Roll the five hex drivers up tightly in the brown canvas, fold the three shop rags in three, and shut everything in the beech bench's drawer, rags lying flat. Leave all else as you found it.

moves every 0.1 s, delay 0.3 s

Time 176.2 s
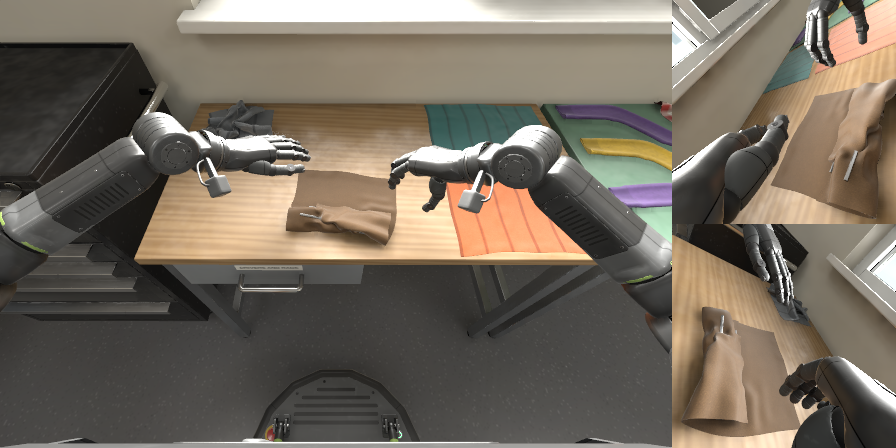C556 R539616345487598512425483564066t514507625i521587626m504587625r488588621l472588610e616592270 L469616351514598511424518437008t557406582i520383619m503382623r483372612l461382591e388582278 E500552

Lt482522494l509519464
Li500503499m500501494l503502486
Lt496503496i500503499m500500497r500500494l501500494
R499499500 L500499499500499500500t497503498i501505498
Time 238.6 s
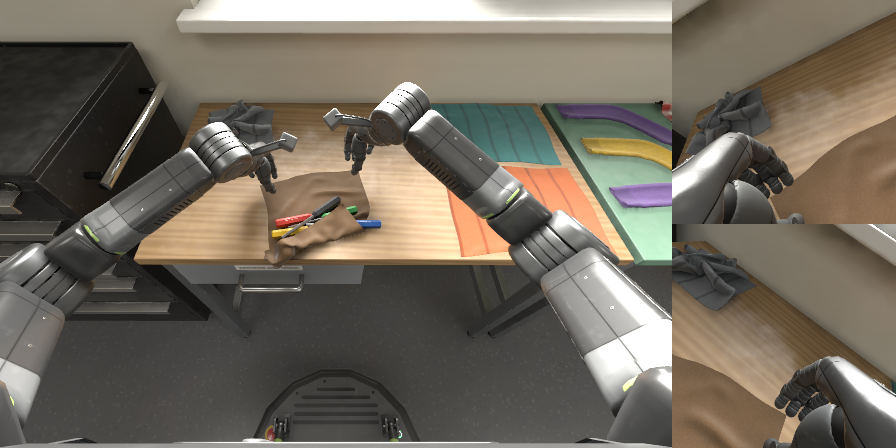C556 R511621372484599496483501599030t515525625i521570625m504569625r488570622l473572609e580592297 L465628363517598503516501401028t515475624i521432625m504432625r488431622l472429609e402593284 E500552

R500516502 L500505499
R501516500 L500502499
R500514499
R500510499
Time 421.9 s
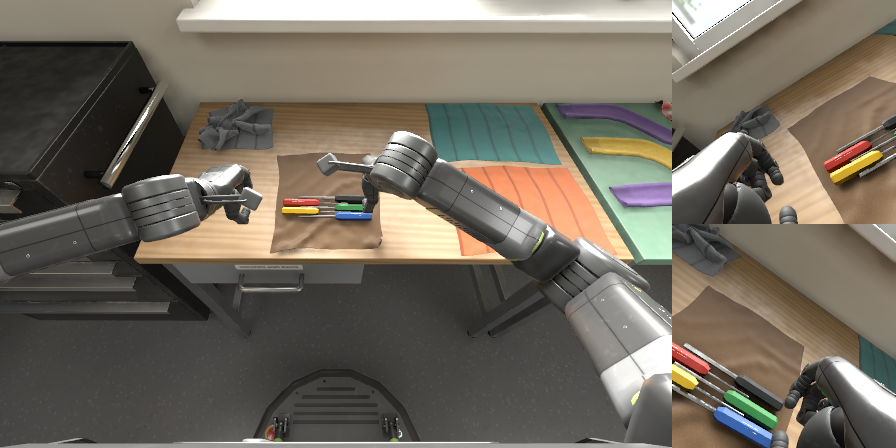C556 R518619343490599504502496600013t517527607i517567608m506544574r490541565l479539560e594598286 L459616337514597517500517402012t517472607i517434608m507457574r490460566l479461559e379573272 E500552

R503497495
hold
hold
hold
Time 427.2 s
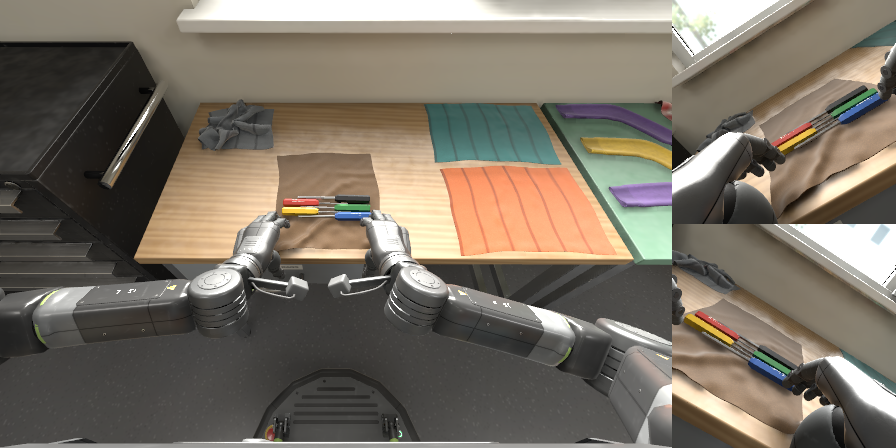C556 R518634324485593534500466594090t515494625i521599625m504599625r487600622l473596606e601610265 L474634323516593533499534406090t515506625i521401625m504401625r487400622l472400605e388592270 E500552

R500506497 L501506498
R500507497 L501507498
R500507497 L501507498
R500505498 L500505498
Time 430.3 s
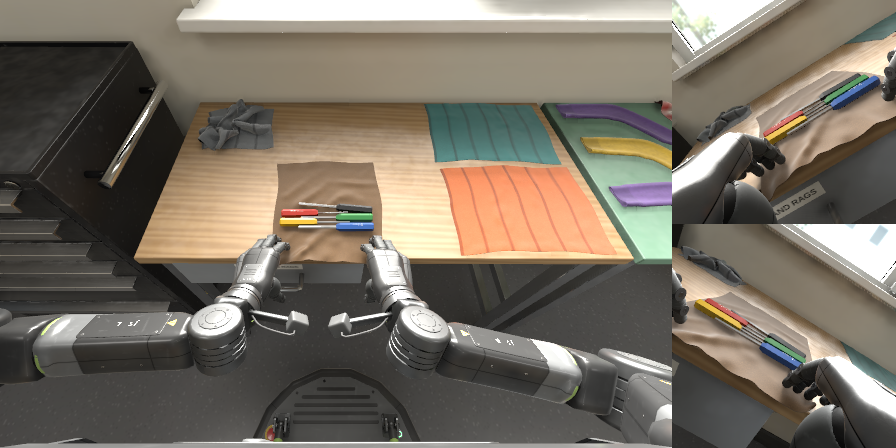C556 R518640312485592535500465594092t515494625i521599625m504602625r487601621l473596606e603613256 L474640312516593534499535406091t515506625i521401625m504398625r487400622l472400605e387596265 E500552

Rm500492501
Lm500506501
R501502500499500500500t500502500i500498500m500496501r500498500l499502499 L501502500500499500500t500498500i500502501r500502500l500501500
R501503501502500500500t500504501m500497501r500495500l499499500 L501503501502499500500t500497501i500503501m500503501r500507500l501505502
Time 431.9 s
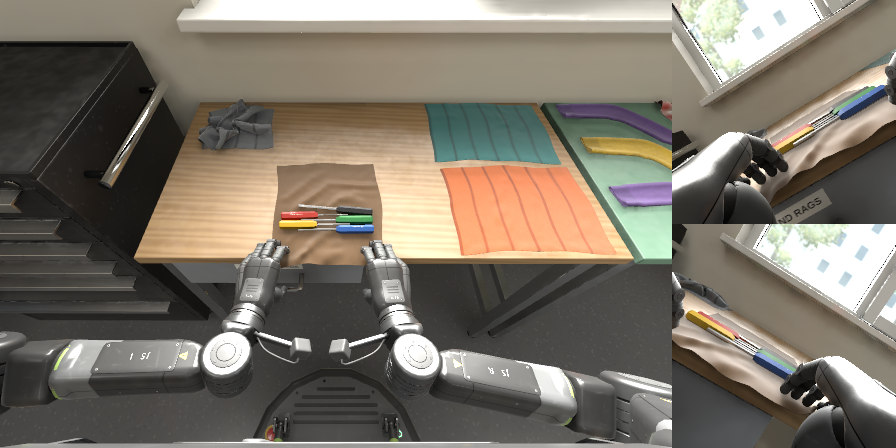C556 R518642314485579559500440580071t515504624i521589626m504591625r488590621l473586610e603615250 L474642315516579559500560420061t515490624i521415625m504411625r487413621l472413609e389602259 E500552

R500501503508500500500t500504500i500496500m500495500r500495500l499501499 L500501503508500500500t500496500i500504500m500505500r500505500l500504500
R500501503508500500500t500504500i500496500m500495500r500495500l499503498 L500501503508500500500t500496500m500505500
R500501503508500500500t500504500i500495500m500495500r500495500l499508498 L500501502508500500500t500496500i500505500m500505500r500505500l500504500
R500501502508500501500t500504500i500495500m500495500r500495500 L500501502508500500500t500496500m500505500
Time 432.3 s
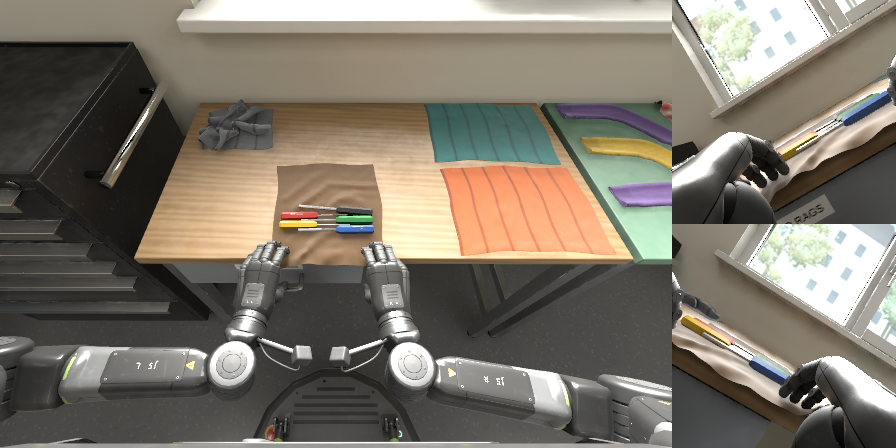C556 R518642316485572568500431573061t515509624i521584626m504585625r488584621l473582611e602616249 L474642316516572568500569428056t515488624i521418625m504416625r488418621l472417609e391603259 E500552

R500500502508500501500t500504500i500495500m500495500r500495500 L500500503508500500500t500496500i500505500m500505500r500505500l500504500
R500500502507500500500t500504500i500495500m500495500r500495500l500502499 L501500503508500500500t500496500m500505500l500503500
R500500503507500500500t500504500i500494500m500495500r500495500 L500500502508500500500t500496500i500504500m500505500r500505500l500504500
R500500503508500500500t500504500m500495500r500495500 L500500502508500500500t500496500i500503500m500505500l500503500
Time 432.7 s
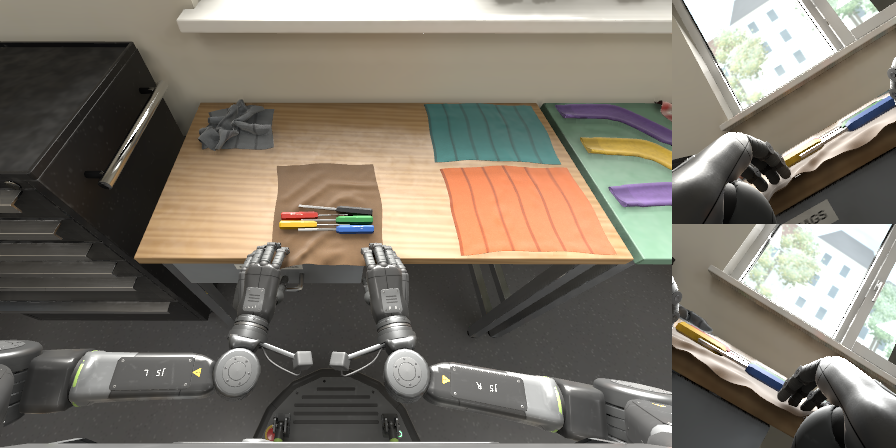C556 R518642317484564575500424565052t515513624i521579626m504581625r488580622l472589609e602617248 L474642317516564575500576435047t515484624i521423625m504421625r488422622l472420609e392605258 E500552

R500500502508500500500t500504500i500494500m500495500r500495500 L500500502508500500500t500496499m500501500r500505500l500505500
R500500502508500500500t500504500m500495500r500495500 L500500503508500500500t501487497i500506499m500503499r500505500l500505500
R501500502508500500500t500504500i500494500m500494500r500495500 L500499502508500500500t500497500i500503500m500504500l500503500
R501498501t500504500m500494500r500495500 L500498501505500500500t499499501i500503500m500504500r500504500l500503500
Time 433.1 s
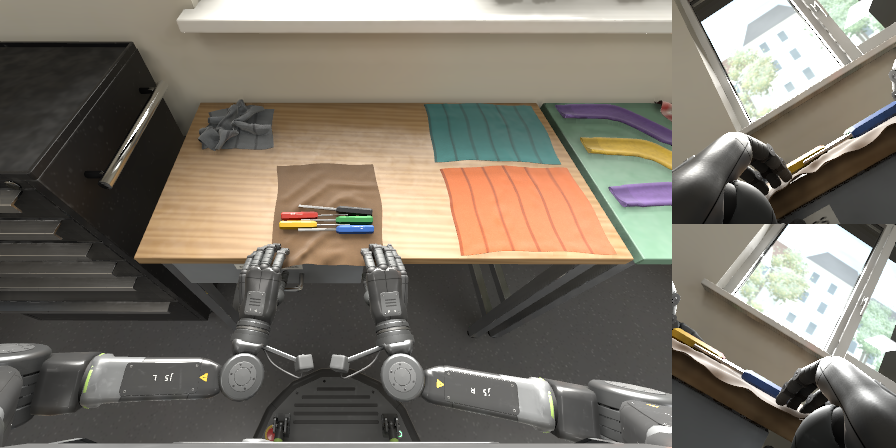C556 R518641318485554583500416554040t515519624i521573626m504574626r488574622l472590609e600618248 L474641318516553583500584446036t515479624i521428625m504426625r488428622l472426609e394607258 E500552

R500497500t500504500i500494500m500494500r500494500 L501497500t499501502i500503501m500504501r500505500l500504500
R500497500t500504500i500495499m500494499r500495500 L501496500t499498500i500503500m500505500
R500497499t500504500i500495499m500493499r500494500 L500496499t500495500i500504500m500505500r500505500l501505500
R500497498t500504500i500496499 L500496499t500495500i500505500m500505500
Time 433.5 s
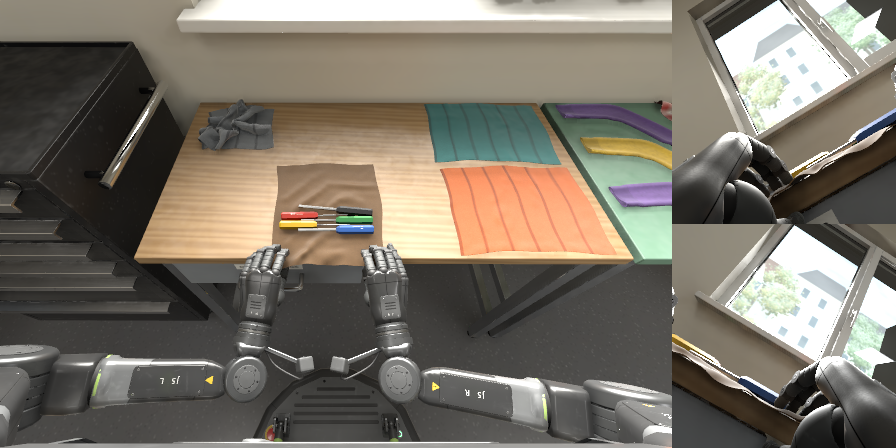C556 R518641319485547587500412548030t515523625i521567626m504569626r488568622l472590609e600618248 L474641319516547587499588453028t515474624i521432625m504430625r488432622l472431609e395608258 E500552

R500497498t500504500i500495500m500494500r500494499 L500497499t500497500i500501500m500501500r500504500l500504500
R501497499t500504500 L500497499t501488497i500506499m500504499r500504500l500504500
R501497499t500504500i500495500m500494499r500495500 L500497499t500497500i500504500m500505500r500504500l500504500
R500497499t499504500r500496500e500499503 L500497499t500498500r500504500l500503500
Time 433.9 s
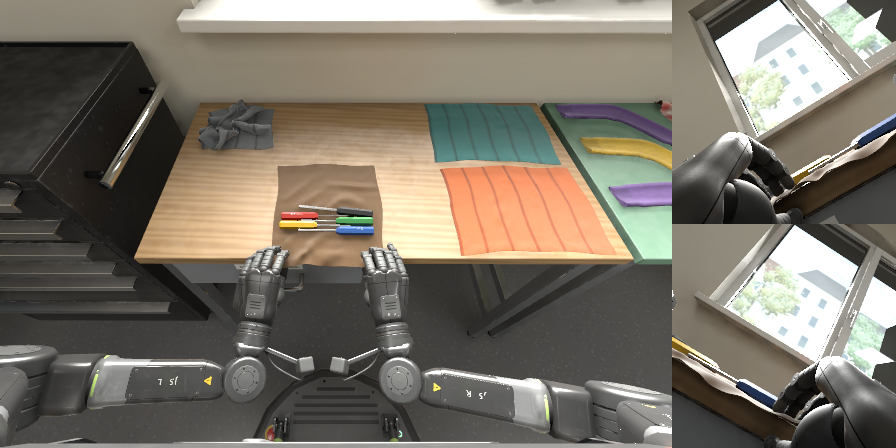C556 R518639318485548587500412548020t515528625i521562625m504563626r488563622l472590609e600618248 L474639318516547587499588452017t515469624i521437625m504436625r488438622l473436609e394608258 E500552

R500497499t499504500i500495500m500494499r500495500 L500497499t499500501i500503500m500504500r500505500l500504500
R500497500t500505500i500494500m500494500r500494499 L500497499t500497501i500505500m500505500r500506500l500506500
R501498499t500505500i500494500m500495500r500494500 Lm500505500r500506500l500506500
Rt500505499i500493499m500494499r500494500 L500498500t500496500i500504500m500505500r500506499l500506500
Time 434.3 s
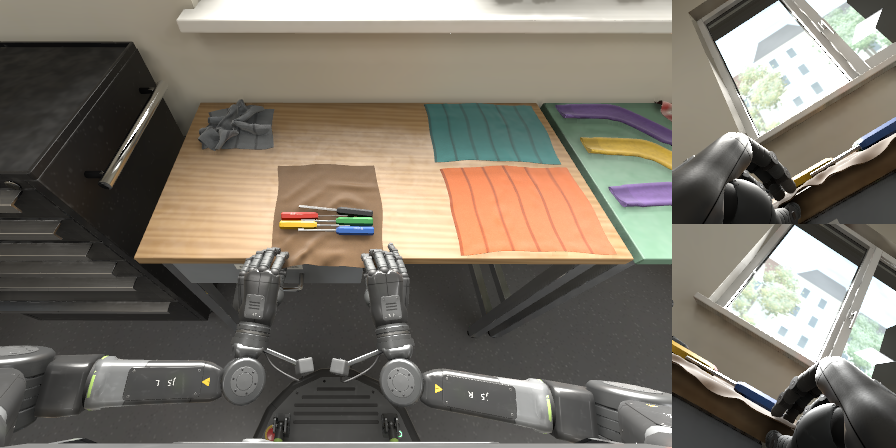C556 R518638317485548587500412548009t515533625i521557626m504558625r487558622l472590609e600617248 L474638318516547587499588452008t515464624i521441625m504441625r488443622l472441609e394607257 E500552

R500500500t500505500i500493498m500493499r500494500 Lt500494500i500505500m500505500r500507499l500506500
Rr500493499 Lt500494500i500505500m500505500
Rt500505500m500493499 Lt500493500i500506499m500506500
Rt500508499m500498498r501497498 Lt500492498i500505499m500502499r501503499
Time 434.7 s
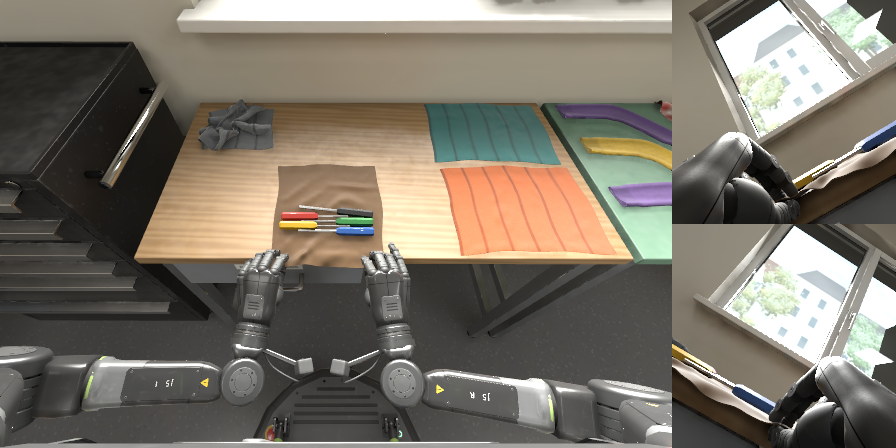C556 R518637317485547587500412548000t515538624i521551626m504554626r487553623l472590609e601617248 L474637317516547587499588453000t515461625i521446626m504447626r487448622l472448610e394607257 E500552

Rt501508498i499498499m500496498r501496498l500498501 Lt501481493i499512495m500508496r501504498
R501502501t502518493i499491497m500493496r501495498l500497501 Lt503469487i498518492m501511494r501506497
Rt504527488i498485494m501489495r501494497 Lt504465484i498520491m501512494
Rt504530485i498483492m501489494r502494497l501499500
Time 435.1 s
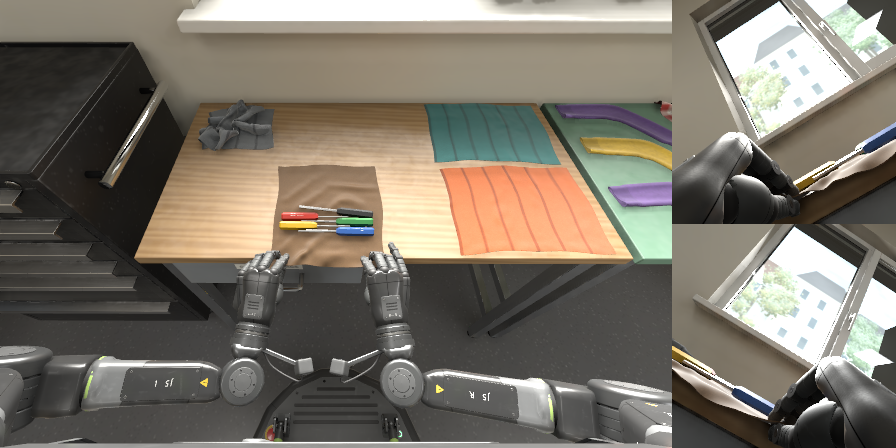C556 R518637317485547587500412548000t514539626i522551626m504553627r487551623l472590609e601617249 L474637318516547587499588453000t515459626i521447626m504448627r487450623l472451610e393607258 E500552

R500502501l501500500
R500501501m501489494 L500500501r502505498
R500499501r500497498 L500498501e499498504
R501495501 L500495501
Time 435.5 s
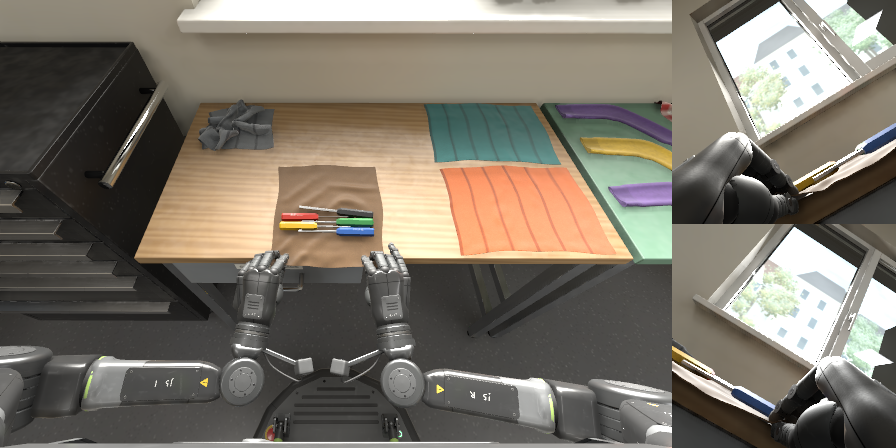C556 R518637317485547587500412548000t513542624i520552626m503552626r488549622l473587609e601617249 L474637318516547587499588453000t514458625i520447626m503449626r486451622l472451610e393607258 E500552

R501492501 L501492501
R500490501t506527487 L501490500t504467485
R500491500 L500491500
R500493500 L500493501
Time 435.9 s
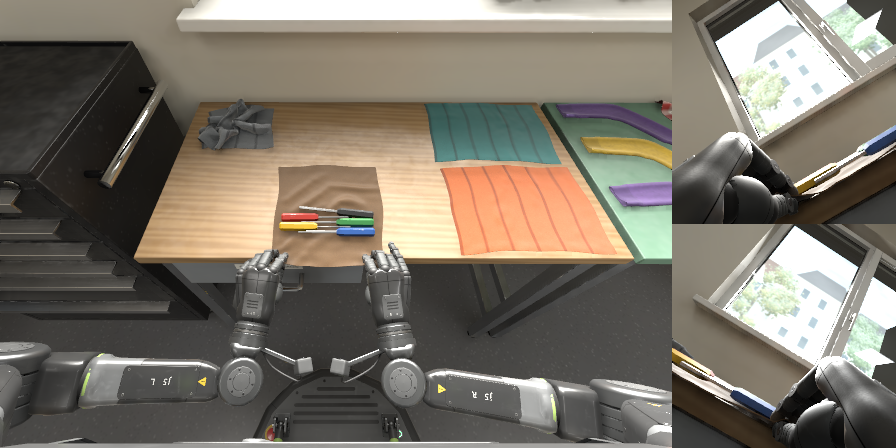C556 R518635317485548587500412548000t512543624i519552626m503551626r488546620l473587610e601617248 L474635317516547587499588452000t514458625i520447626m503450626r488455620l472451610e393606258 E500552

R500496500 L500496501
hold
L500499500
hold
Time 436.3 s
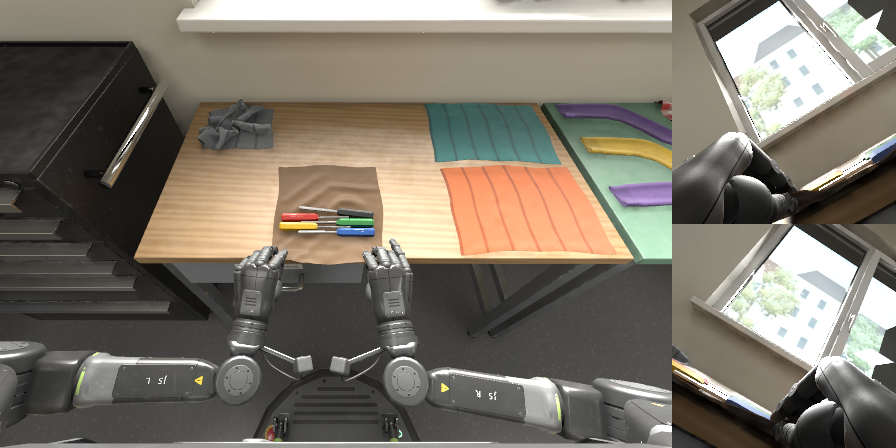C556 R518632317485548586500412548000t512543624i519552626m503551626r488546620l473587610e602616248 L474632317516547587499588452000t514458625i520447626m503450626r488456620l472451610e392605258 E500552

hold
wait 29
R501496503497500500500 L500497502496501499500
R501493505493500501500 L499495504491501499500
R501491506490500500500 L498492506489500499500
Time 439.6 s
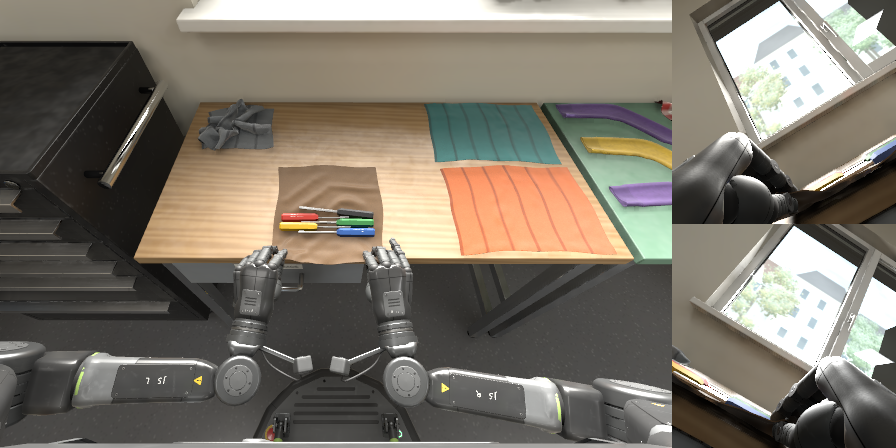C556 R518632317485548587500412548000t512543624i519552626m503551626r488546620l473587610e602616248 L474632317516547587499588452000t514458625i520447626m503450626r488456620l472451610e392605258 E500552

R501490506489500500500 L499490506489500500500
R501490507488500500500 L499489507489500500500
R501490508488500500500e502494511 L500489508488500500500
R501489509487500500500 L500489510487500500500
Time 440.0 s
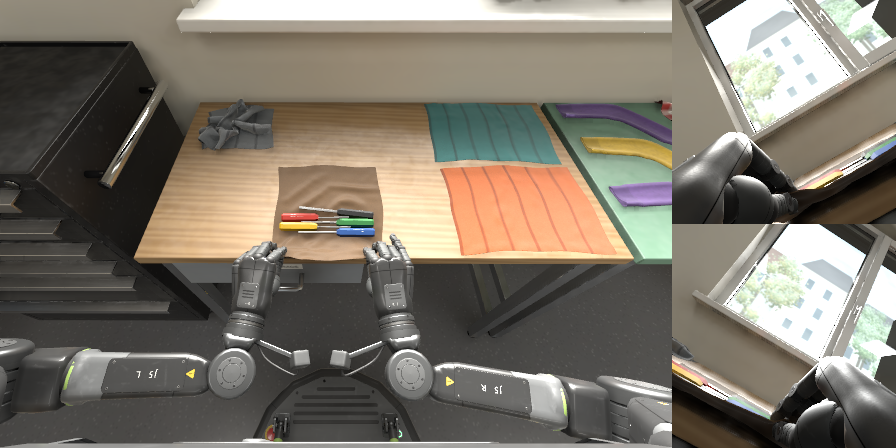C556 R518630319484557581500418557000t512543624i519552626m503551626r488546620l473587610e603615249 L474630319517557580500582442000t514457625i520447626m503450626r488456620l472451610e389602259 E500552

R501489511486500500500 L500490510486500500500e496486513
R501490511486500500500 L499491511486500500500
R501491512486500500500 L499491512485500501500
R501492513485500500500 L499492513485500501500
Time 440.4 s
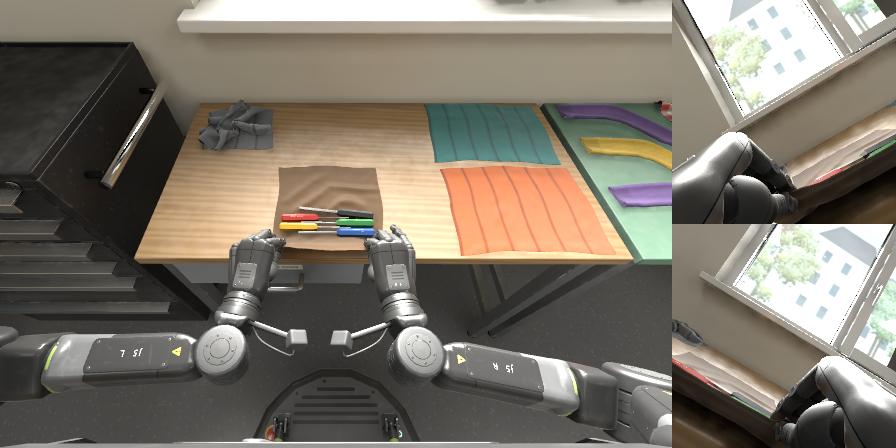C556 R518626322484571569501430571000t512543624i519552626m503551626r488546620l473587610e604613255 L474627322517570569500570428000t514457625i520447626m503450626r488456620l472451610e387597263 E500552

R500493514484500500500 L500492514485500500500
R500494514484500500500 L500494514484500500500
R501495514484500500500e495490525 L500495514484500500500
R501495514484500500500e495489525 L500496514484500500500
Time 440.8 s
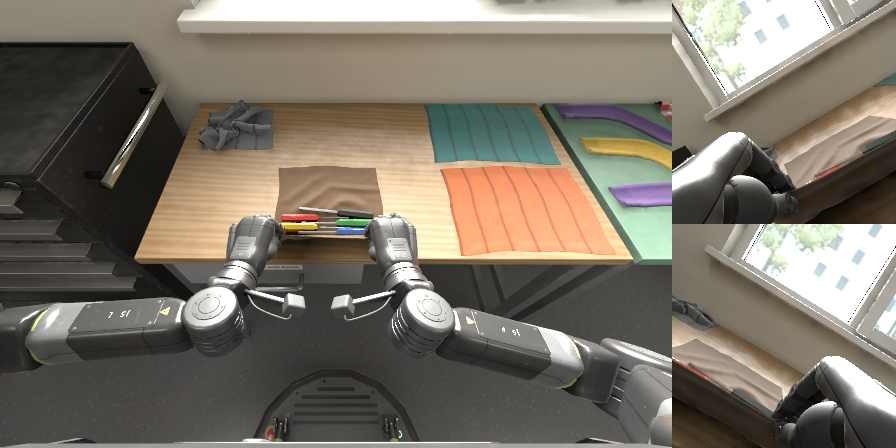C556 R518624326484582555501444583000t512543624i519552626m503551626r488546620l473587610e602612260 L473624326517582554500555417000t514457625i520447626m503450626r488456620l472451610e387593267 E500552

R501496514484500500500e494489523 L500497514483500500500
R501497514484500500500 L500497514484500500500
R501499514484500500500 L500498514484500500500e505484517
R501500514484500500500 L500500513484500501500
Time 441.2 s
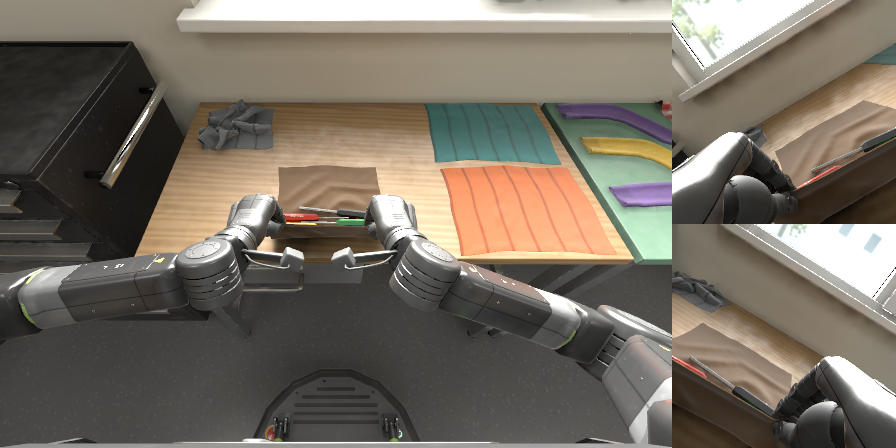C556 R518622331484593534501465594000t512543624i519552626m503552626r488546620l473587610e600608270 L473622331517592534500535406000t514457625i520447626m503450626r488456620l472451610e387587274 E500552

R500500513485500500500 L500501513484500501500
R501501513485500500500 L500502513485500500500
R501502512485500501500 L500502512486500500500
R501504511486500500500 L500503510486500500500
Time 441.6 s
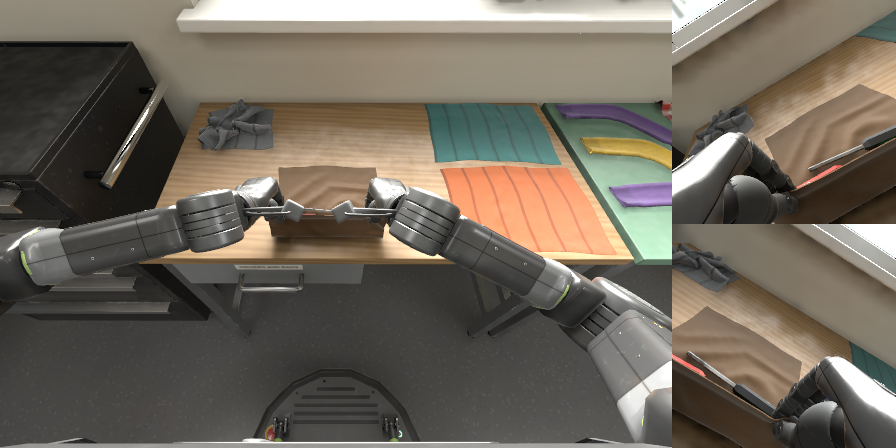C556 R518622336484598512501488599000t512544624i519553626m503552626r488546620l473587610e596604278 L473622336517598511500512401000t514457625i520447626m503450626r488456620l472451610e390581281 E500552

R500504510487500500500 L500503510486500500500
R501504508487500500500 L500505509487500500500
R501504508488500500500 L500505508488500500500
R501505507489500500500 L501505506488500500500
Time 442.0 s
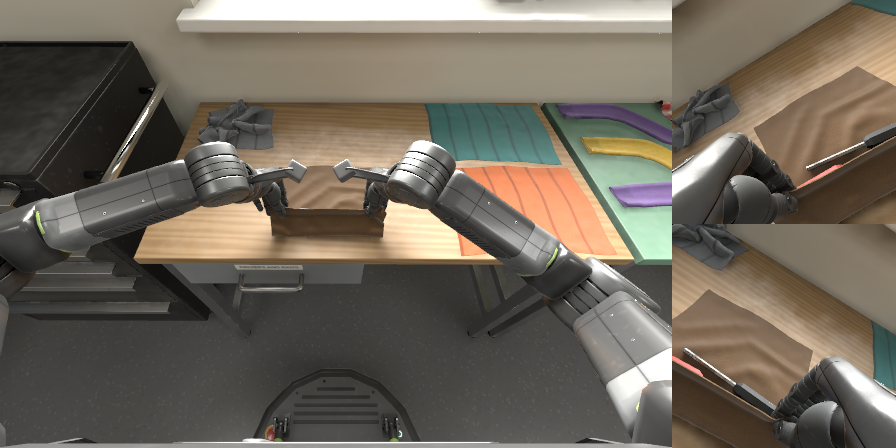C556 R518624340483598490501510599000t512544624i519553626m503552626r488546620l473587610e592601284 L473624340517598490500490401000t514457625i520446627m503450626r488456620l472451610e393578286 E500552

R500505506489500500500 L500504506489500500500
R501505506490500500500 L500505506490500500500
R500504504492500500500 L500504504492500500500
R501502502495500500500 L500502502495500500500e506496506
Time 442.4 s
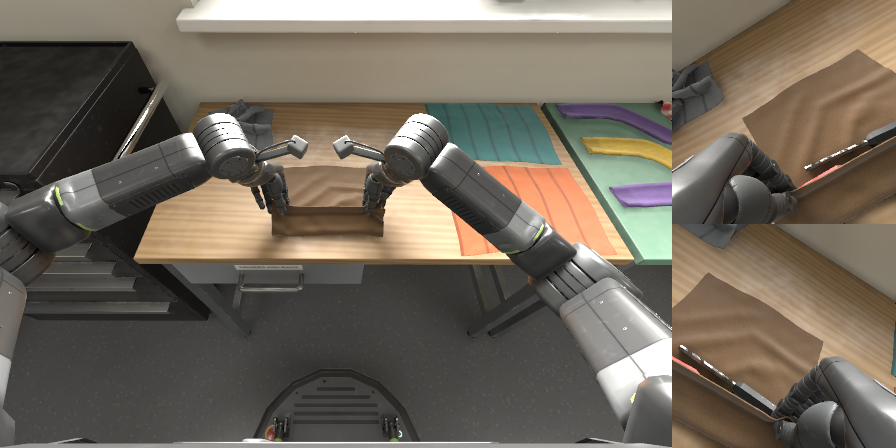C556 R519627343483594470500531595000t512544623i519553626m503552626r488546620l473587610e586598290 L474627344517594469500469405000t514456625i520446627m503450626r488456620l472451610e399577291 E500552

hold
hold
hold
hold
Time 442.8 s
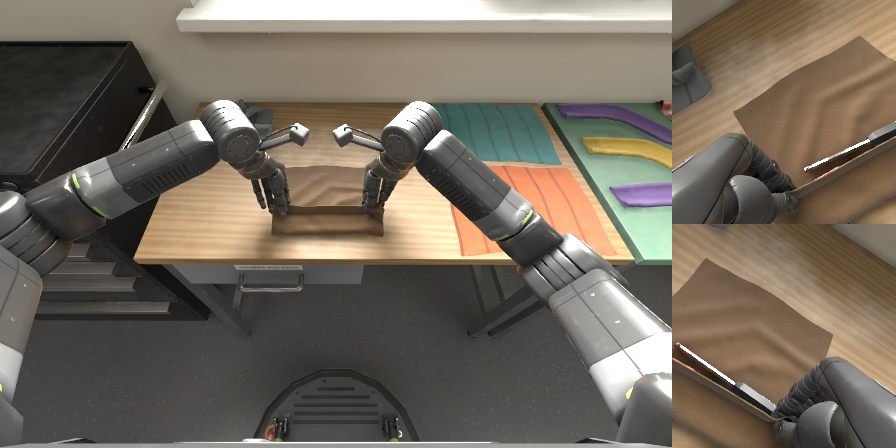C557 R519628345483590460500540592000t513544623i519553626m503552626r488546620l473587610e584597291 L474628345517590460499459409000t514456625i520446627m503450626r488456620l472451610e402577293 E500552

hold
R500501501497501500500 L500501501497500501500
R500503503494500500500 L500502502494500501500
R500503505492500500500 L500502504493500501500
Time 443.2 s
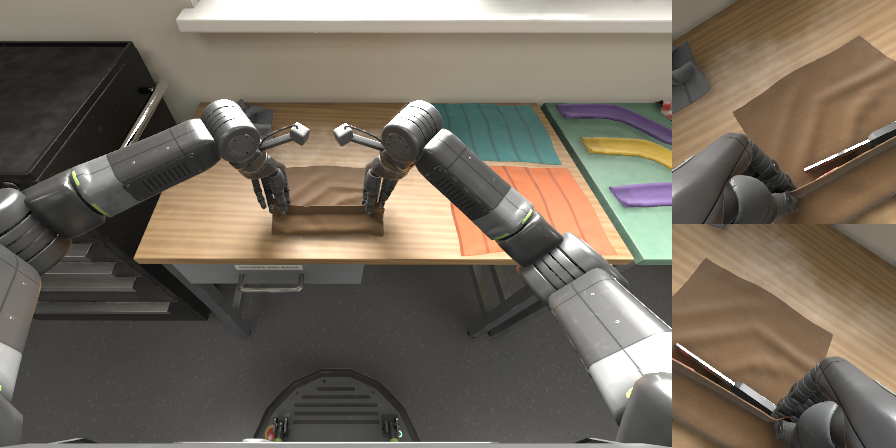C556 R519628345483590460500540592000t513544623i519553626m503552626r488546620l473587610e584597291 L474628345517590460499459409000t514456625i520446627m503450626r488456620l472451610e402576294 E500552

R501502505492500500500 L500501506493500501500
R501500506493500500500 L500501506493501500500
R501500506494500500500 L501500506494500500500
R500500505494500500500 L500500506495500500500
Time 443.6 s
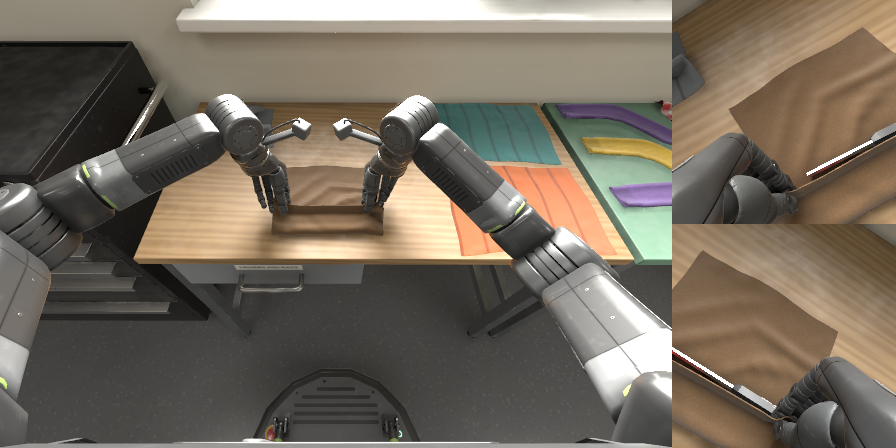C557 R518629346483586452501548588000t513544623i519553626m503552626r488546620l473587610e581596293 L473629346516587453500452412000t515456625i520446627m503450626r488456620l472451610e404576295 E500552

R500500505495500500500 L500499506495500500500
R500500505496500500500 L500499504495500500500
R500500504496500500500 L501500504496500500500
R501499503496500500500 L501500502497500500500
